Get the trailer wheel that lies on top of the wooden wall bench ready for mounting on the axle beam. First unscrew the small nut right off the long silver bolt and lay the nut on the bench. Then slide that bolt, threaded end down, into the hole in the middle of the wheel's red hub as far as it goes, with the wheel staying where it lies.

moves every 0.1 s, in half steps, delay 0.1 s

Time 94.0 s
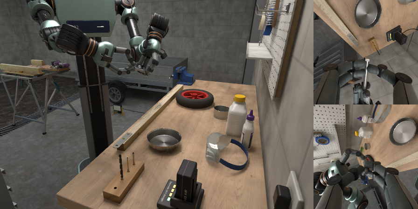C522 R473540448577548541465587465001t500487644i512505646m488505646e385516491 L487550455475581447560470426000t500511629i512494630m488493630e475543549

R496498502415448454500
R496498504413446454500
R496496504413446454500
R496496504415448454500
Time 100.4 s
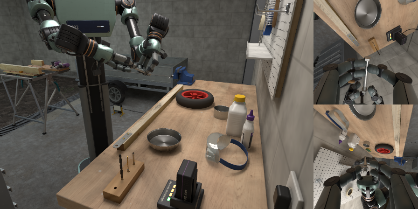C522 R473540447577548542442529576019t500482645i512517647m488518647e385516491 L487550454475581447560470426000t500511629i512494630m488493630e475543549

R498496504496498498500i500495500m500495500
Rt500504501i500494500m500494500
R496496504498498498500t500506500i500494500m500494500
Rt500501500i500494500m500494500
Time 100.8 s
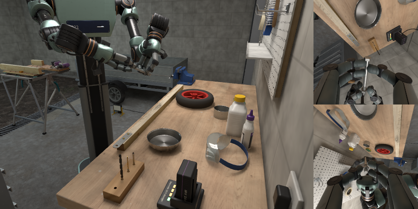C522 R473540447577547542441531574008t500486646i512511647m488511647e385516491 L487550455475581447560470426000t500511629i512494630m488493630e475543549

R498498504498498500500i500494499m500494499
R498498504496498500500t500503499i500498499m500499499
R498498504492498495500t500508497i500498498m500498498
R496498504485492491500t500509497i500497499m500498499
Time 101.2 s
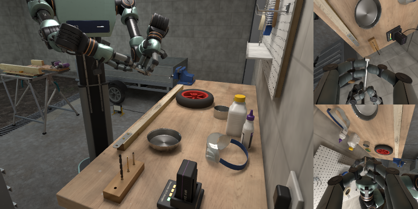C522 R473540447578548541440534572004t500487646i512509647m488507646e385516491 L487550454475581447560470426000t500511629i512494630m488493630e475543549

R496498504457474477500i500496498m500497499
R496498504428456463500t500508497i500494498m500496499
R496498504417448457500t500508497i500493497m500495498
R498496504413446452500t500510496i500492497m500494498
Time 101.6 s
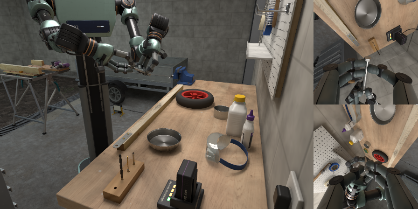C522 R473540447577548542439574529002t500489645i512509647m488507646e385516491 L487550454475581447560470426000t500511629i512494630m488493630e475543549

R496496504413448452500t500511495i500491496m500493497
R496498504411446452500
R496498504411446452500
R496498502411446452500
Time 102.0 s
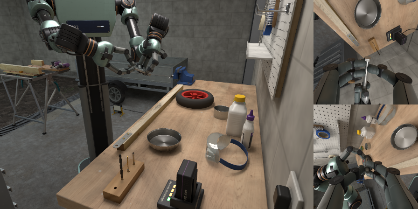C522 R473540448578547541473585454001t500490645i512509647m488506646e385517491 L487550454475581447560470426000t500511629i512494630m488493630e475543549

R496498502413448454500
R496496502413448454500
R498496504413446454500
R496498504413446454500
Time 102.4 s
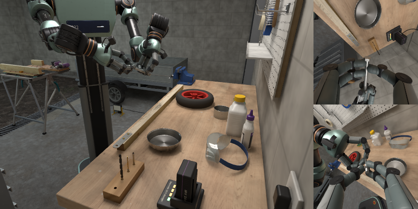C522 R473540447578548541525538411001t500490645i512509646m488506646e385516491 L487550454475581447560470426000t500511629i512493630m488493630e475543549

R496496504411446452500
R496496504413446452500
R498498504415448454500
R496498502411446454500 Lm500512493
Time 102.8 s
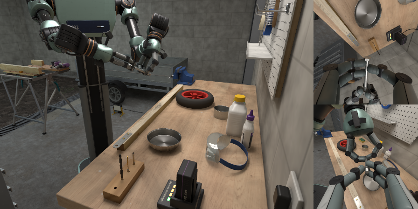C522 R473540447578547542560465428001t500490645i512509646m488506646e385516491 L487550454475581447560470426000t500511629i512493630m488493629e475543549

R496496504411446454500
R498496504413446452500
R498496504413446452500
R496496502413448454500
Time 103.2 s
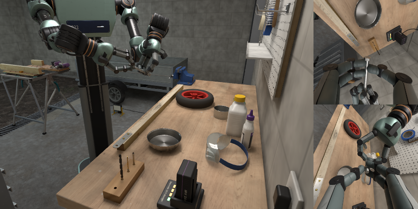C522 R473540447578547542554416495001t500490645i512509646m488506646e385516491 L487550455475581447560470426000t500511629i512493630m488493629e475543549

R496498504411446454500
R496498504413446454500
R496496504413446452500
R496496504411446452500
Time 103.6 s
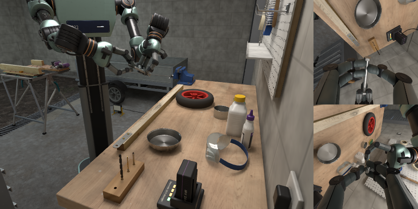C522 R473540447577547542511425565001t500490645i512509646m488506646e385516491 L487550455475581447560470426000t500511629i512494630m488493630e475543549

R496498504411446454500
R496498504413448454500
R498496504413446452500
R496496504440462468500
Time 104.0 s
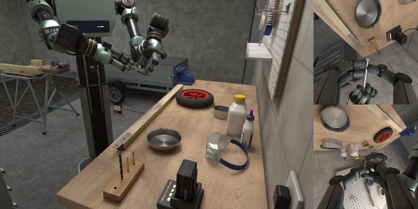C522 R473540447577547542460486590001t500490645i512509646m488506646e385516491 L487550455475581447560470426000t500511629i512494630m488493630e475543549

R496498504475486486500
R496498504494498498500t500508496i500493497m500494497
hold
Rt500506498i500495498m500496498
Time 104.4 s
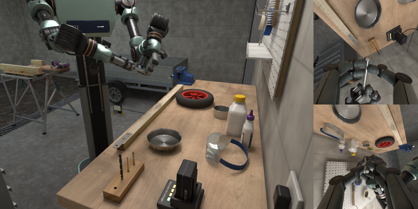C522 R473540447577548541454498589001t500489645i512509646m488506645e385516491 L487550454475581447560470426000t500511629i512494630m488493630e475543549

Rt500503499i500498499m500498499
R498498504502500500500t500501500i500501500m500501500
R498498504504502500500t500499500i500502500m500502500
Rt500498500i500503500m500503500
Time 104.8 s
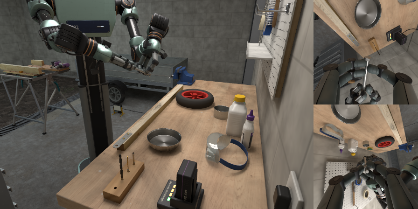C522 R473540447577547542454497589004t500488646i512510647m488507646e385516491 L487550455475581447560470426000t500511629i512494630m488493630e475543549

R496498504506504504500t500496499i500504500m500504500
R496496504512508507500t500493500i500508500m500510501
R498496504535522518500t500494500i500506500
R498498504566540534500t500497500
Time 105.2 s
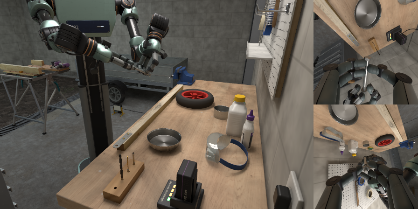C522 R473540447578548541462482591017t500482646i512516647m488515646e385516491 L487550454475581447560470426000t500511629i512494630m488493630e475543549

R498498504583552543500
R496498504587554546500
R496498504587552546500 Lm500513491
R496498504587552546500
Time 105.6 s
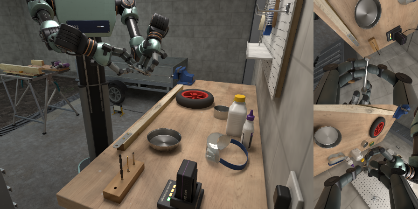C522 R473540447578547542512424564019t500481645i512518647m488518647e385516491 L487550454475581447560470426000t500511629i512494630m488493630e475543549

R498496504587554546500
R498496504589554548500
R498498504587552546500
R496498504587554546500
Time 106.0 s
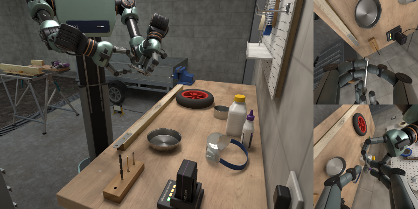C522 R473540447578547542555417493019t500481645i512518647m488518647e385516491 L487550454475581447560470426000t500511629i512494630m488493630e475543549

R496498504585554546500
R498498504587552546500
R498498504589554546500
R496496502587554546500
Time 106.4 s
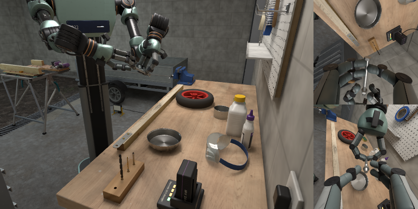C522 R473540447578547541560466427019t500481645i512518647m488518647e385517491 L487550454475581447560470426000t500511629i512494630m488493630e475543549

R496496504587554548500
R498498504589554548500
R498498504587554546500
R498496504587554546500
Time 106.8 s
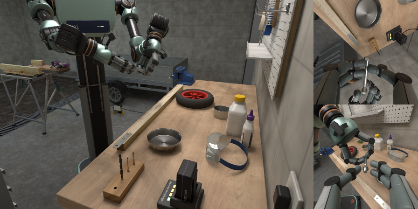C522 R473540447578548541523540411019t500481645i512518647m488518647e385516491 L487550454475581447560470426000t500511629i512494630m488493630e475543549

R496496504585552546500
R498498504587554546500
R498498504587556546500
R498498504589554548500
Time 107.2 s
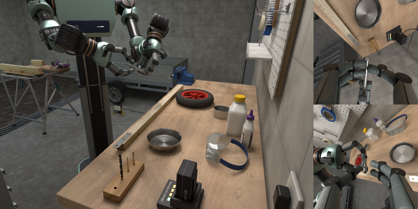C522 R473540447578548541471585455019t500481645i512518647m488518647e385517491 L487550454475581447560470426000t500511629i512494630m488493630e475543549

R496496504589554546500
R496496504585554546500
R496498504587552546500
R498498504587552546500
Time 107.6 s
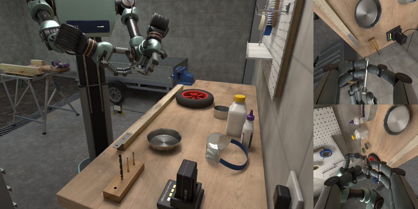C522 R473540447577548542439573531019t500481645i512518647m488518647e385516491 L487550454475581447560470426000t500511629i512494630m488493630e475543549

R498498502587554546500
R498496504570544539500
R496496504535522520500
hold
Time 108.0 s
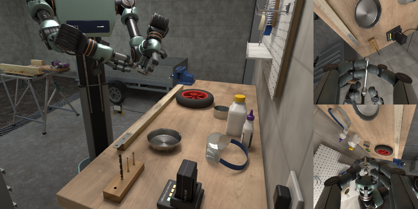C522 R473540447577548541441530575019t500481645i512518647m488518647e385516491 L487550454475581447560470426000t500511629i512494630m488493630e475543549

R498498504
hold
Rt500505500i500495500m500495500
hold
R498496506498498498500t500505500i500495500m500495500
